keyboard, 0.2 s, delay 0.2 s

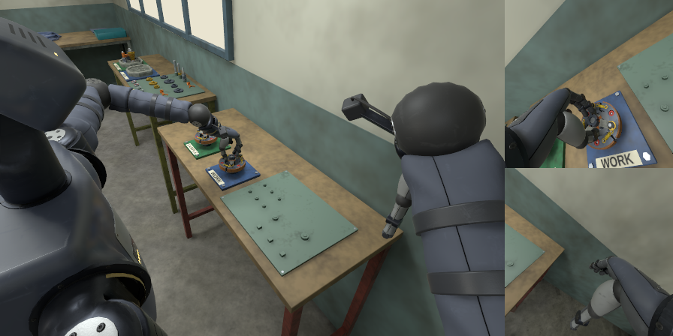R 248 316 304, 0 100 0, 83 0 56, 96, tips 15 -12 123, 21 106 124, 4 106 125, -13 107 122, -28 104 102. L -83 588 880, 1 100 1, -74 2 -67, 31, tips 15 -24 124, 24 -70 125, 6 -69 125, -10 -40 66, -21 -39 60. Base. Camera 672, 0 60 80, 100 0 0

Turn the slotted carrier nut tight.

L> q23 x1
